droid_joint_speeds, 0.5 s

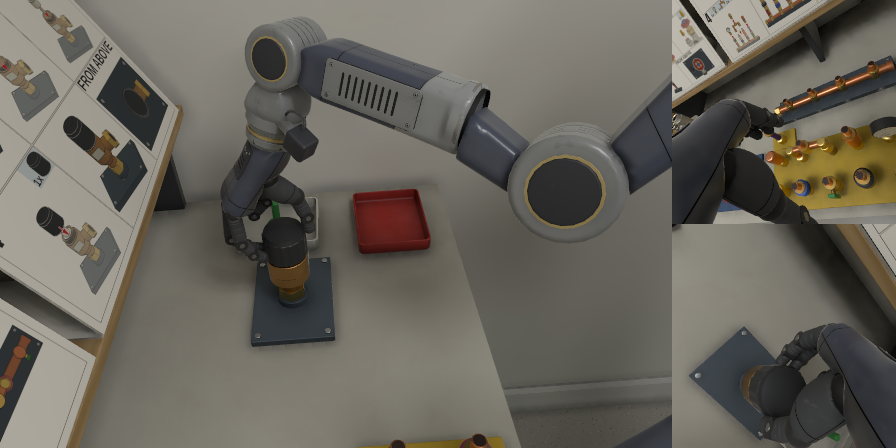R joints 28 47 29 56 -9 -86 -46, 487 -524 122, -34 2 -94, 94 -9 -34, 53, tips 14 12 124, 24 80 125, 6 80 125, -10 43 56, -22 42 51. L joints -71 35 31 104 -40 -98 21, 425 -52 263, 0 0 -100, -100 0 0, 96, tips 15 12 123, 21 -106 124, 4 -106 125, -13 -107 122, -28 -104 102. Torso joints 672. Base. Camera 582 4 591, -23 -73 -65, -94 35 -6

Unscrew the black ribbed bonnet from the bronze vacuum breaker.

[0.23, 0.23, -0.36, -0.50, 0.35, -0.35, -1.86, 0.60, 0.002, 0.003, 0.000, 0.000, 0.000, 0.000, 0.000, 0.000, 0.000, 0.000, 0.000, 0.000, 0.000, 0.000, 0.000, 0.00, 0.00, 0.00, 0.00, 0.00, 0.00, 0.00, 0.00, 0.000, 0.000, 0.000, 0.000, 0.000, 0.000, 0.000, 0.000, 0.000, 0.000, 0.000, 0.000, 0.000, 0.000, 0.000, 0.000, 0.000, 0.000, 0.000]
